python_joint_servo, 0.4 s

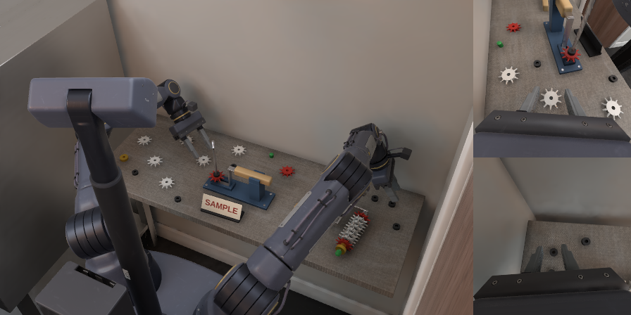R joints 11 62 8 52 -62 68 -81, 660 -393 56, 8 -49 -87, -99 -16 0, 36. L joints 33 70 47 48 -25 88 73, 585 227 51, -21 -64 -74, -95 31 0, 50. Torso joints 511. Base. Camera -430 -478 1192, 63 36 -69, 46 -89 -4
right.servo_j([0.189, 1.076, 0.146, 0.911, -1.090, 1.183, -1.419])
right.gripper.move(0.036)
left.servo_j([0.574, 1.224, 0.819, 0.844, -0.435, 1.528, 1.268])
left.gripper.move(0.050)
torso.move(0.511)
base.move(0.000, 0.000, 0.000)

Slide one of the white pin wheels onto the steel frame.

right.servo_j([0.188, 1.075, 0.146, 0.911, -1.090, 1.183, -1.420])
left.servo_j([0.591, 1.281, 0.831, 0.834, -0.477, 1.496, 1.251])
